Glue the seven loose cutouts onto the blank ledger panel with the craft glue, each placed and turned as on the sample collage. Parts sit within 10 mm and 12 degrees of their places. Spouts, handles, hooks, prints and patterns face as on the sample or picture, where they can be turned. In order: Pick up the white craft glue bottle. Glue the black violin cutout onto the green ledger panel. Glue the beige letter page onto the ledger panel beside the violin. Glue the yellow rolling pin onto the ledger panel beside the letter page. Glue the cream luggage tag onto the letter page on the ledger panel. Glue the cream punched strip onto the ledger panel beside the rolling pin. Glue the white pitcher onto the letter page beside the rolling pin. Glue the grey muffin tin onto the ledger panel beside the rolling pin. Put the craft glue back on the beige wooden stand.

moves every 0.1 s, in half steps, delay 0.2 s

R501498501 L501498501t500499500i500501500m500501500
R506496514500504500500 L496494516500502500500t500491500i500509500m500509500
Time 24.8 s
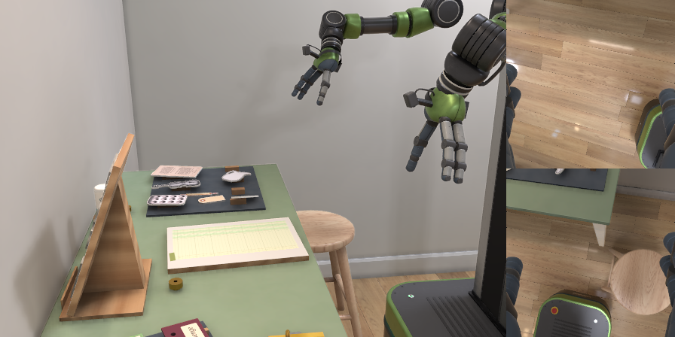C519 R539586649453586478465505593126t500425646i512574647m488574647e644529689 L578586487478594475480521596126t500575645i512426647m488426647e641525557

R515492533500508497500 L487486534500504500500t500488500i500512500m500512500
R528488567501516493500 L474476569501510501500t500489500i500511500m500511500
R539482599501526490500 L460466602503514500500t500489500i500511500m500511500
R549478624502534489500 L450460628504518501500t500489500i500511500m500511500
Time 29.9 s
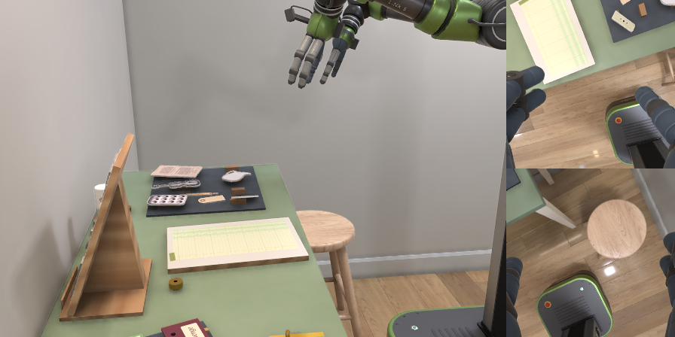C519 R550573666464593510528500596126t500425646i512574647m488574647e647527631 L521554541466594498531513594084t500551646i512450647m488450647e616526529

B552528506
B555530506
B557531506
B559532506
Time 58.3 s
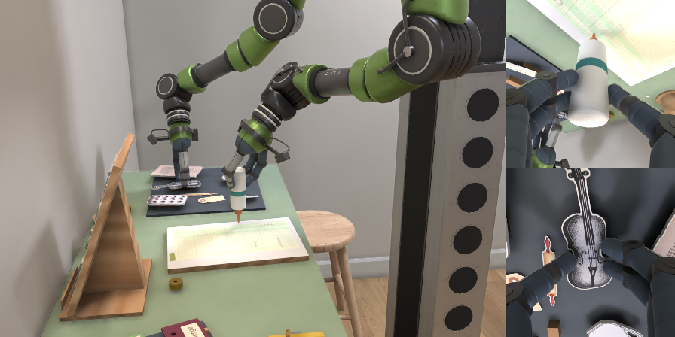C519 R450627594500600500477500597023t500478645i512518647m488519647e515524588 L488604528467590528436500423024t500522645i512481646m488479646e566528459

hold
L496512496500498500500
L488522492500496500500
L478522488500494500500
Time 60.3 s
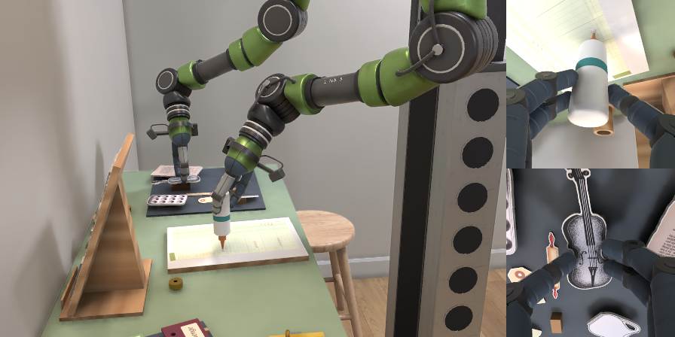C519 R450622594500600500477500597023t500478645i512518647m488519647e517525587 L481607503460590517460500408024t500522645i512481646m488479646e573527457

R558450387497496538500 L467498494500494500500
R568468367494496536500 L466496493499494501500
R571478359493496529500 L466490493499494501500
R569488357489494517500 L469466496500494500500
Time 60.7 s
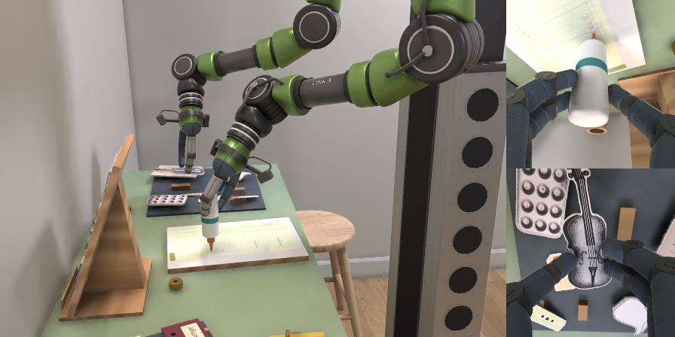C519 R457612578482598499476497597023t500478645i512518647m488519647e543529578 L475608502460590516464500407024t500522645i512481646m488479646e569528462

R568494356489494506500 L474438493500494500500
R565502356491494492500 L482422467500488500500
R567508354495494482500 L489422432500480497500
R565518356503494473500 L490444390500468497500
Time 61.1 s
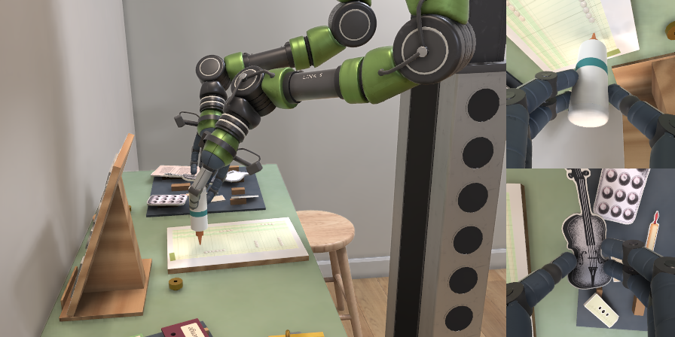C519 R468611555476597494473499596023t500478645i512518647m488519647e558528579 L470600500459590514467500406024t500522645i512481646m488479646e568528463

R561528360510496466500 L489468359500458494500
R549544385511496467500 L487486341498452496500
R535556415509498473500 L486496332498450496500
R521562451505498483500 L486498329499450499500
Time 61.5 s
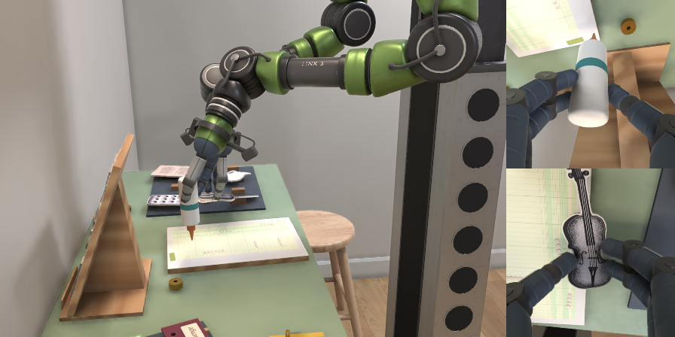C519 R477614535490599497471500596023t500478645i512518647m488519647e554528582 L468593483459591508483501401024t500522645i512481646m488479646e572528463

R512556475 L488500328497450500500
R507538493 L488500328496450502500
R504520498 L486498329496448502500
L486500332496450504500
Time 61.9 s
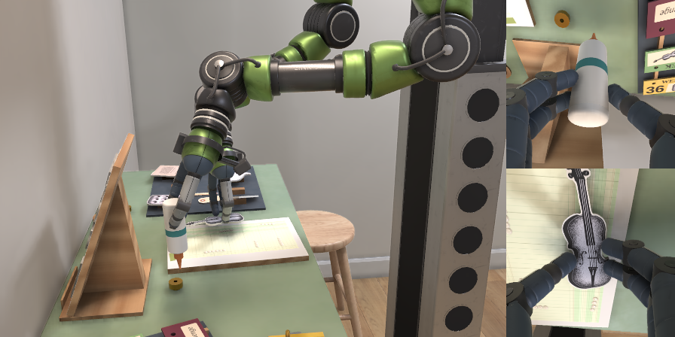C519 R480624527500600500470500595023t500478645i512518647m488519647e544529579 L465593452460592495514501401024t500522645i512481646m488479646e570528469

L487500338497452506500
L489500365497460506500
L492498397497470503500
L498498438497480503500
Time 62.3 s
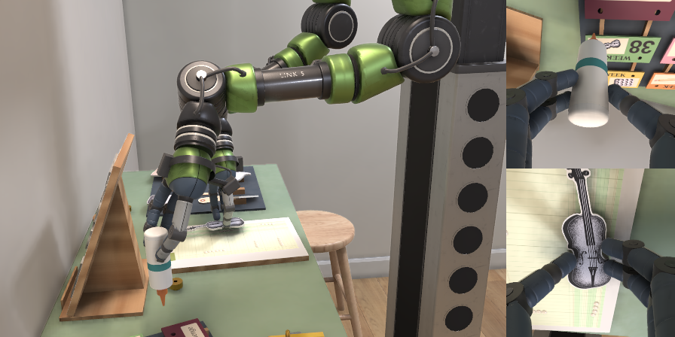C519 R480625527500600500470500595023t500478645i512518647m488519647e543529578 L463593426461591484539501408024t500522645i512481646m488479646e561529469

hold
hold
L501498499
hold
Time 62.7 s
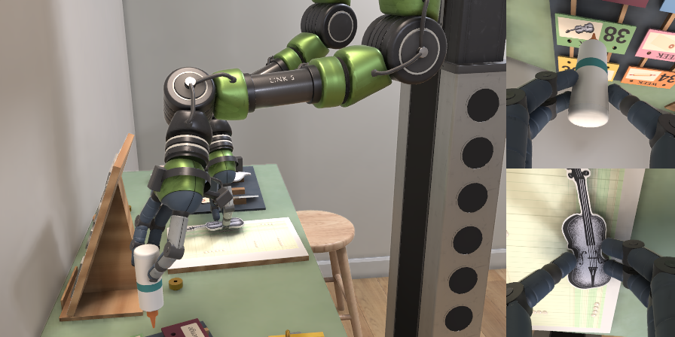C519 R480625526500600500470500595023t500478645i512518647m488519647e543529579 L462593418461590480547501412024t500522645i512481646m488479646e557529469

hold
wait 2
L500498503
hold
hold
